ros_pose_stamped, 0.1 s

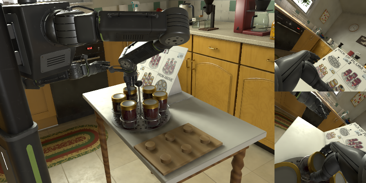R 391 -114 107, 0 -2 -100, 71 70 -1, 64, tips 13 3 104, 17 79 105, 3 80 105, -10 75 102, -23 74 92. L 458 86 175, 78 -60 -17, -60 -80 2, 81, tips 13 10 103, 18 -89 104, 3 -89 105, -10 -90 102, -23 -87 86. Base. Camera -354 -848 532, 68 62 -39, 65 -75 -7
right_pose: {position: {x: 0.3909, y: -0.1135, z: 0.1067}, orientation: {x: 0.386, y: 0.922, z: -0.009, w: 0.006}}
right_gripper: {position: 0.0638}
right_thumb: {thumb_x: 0.0128, thumb_y: 0.0030, thumb_z: 0.1044}
right_index: {index_x: 0.0173, index_y: 0.0789, index_z: 0.1053}
right_middle: {middle_x: 0.0028, middle_y: 0.0798, middle_z: 0.1050}
right_ring: {ring_x: -0.0105, ring_y: 0.0753, ring_z: 0.1023}
right_little: {little_x: -0.0227, little_y: 0.0736, little_z: 0.0921}
left_pose: {position: {x: 0.4583, y: 0.0855, z: 0.1747}, orientation: {x: 0.726, y: -0.239, z: 0.610, w: 0.211}}
left_gripper: {position: 0.0806}
left_thumb: {thumb_x: 0.0131, thumb_y: 0.0105, thumb_z: 0.1029}
left_index: {index_x: 0.0178, index_y: -0.0893, index_z: 0.1040}
left_middle: {middle_x: 0.0032, middle_y: -0.0892, middle_z: 0.1054}
left_ring: {ring_x: -0.0105, ring_y: -0.0899, ring_z: 0.1023}
left_little: {little_x: -0.0234, little_y: -0.0872, little_z: 0.0861}
base: {forward: 0.0000, left: 0.0000, turn_left: 0.000}

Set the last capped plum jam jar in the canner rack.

right_pose: {position: {x: 0.3907, y: -0.1140, z: 0.1283}, orientation: {x: 0.386, y: 0.922, z: -0.009, w: 0.006}}
right_gripper: {position: 0.0663}
right_thumb: {thumb_x: 0.0128, thumb_y: 0.0021, thumb_z: 0.1044}
right_index: {index_x: 0.0173, index_y: 0.0813, index_z: 0.1053}
right_middle: {middle_x: 0.0028, middle_y: 0.0823, middle_z: 0.1050}
right_ring: {ring_x: -0.0105, ring_y: 0.0783, ring_z: 0.1023}
right_little: {little_x: -0.0227, little_y: 0.0762, little_z: 0.0911}
left_pose: {position: {x: 0.4581, y: 0.0856, z: 0.1748}, orientation: {x: 0.726, y: -0.239, z: 0.610, w: 0.211}}
left_thumb: {thumb_x: 0.0130, thumb_y: 0.0105, thumb_z: 0.1029}
left_index: {index_x: 0.0179, index_y: -0.0892, index_z: 0.1040}
left_middle: {middle_x: 0.0033, middle_y: -0.0894, middle_z: 0.1054}
left_ring: {ring_x: -0.0104, ring_y: -0.0894, ring_z: 0.1022}
left_little: {little_x: -0.0230, little_y: -0.0889, little_z: 0.0850}
base: {forward: 0.0000, left: 0.0001, turn_left: 0.000}
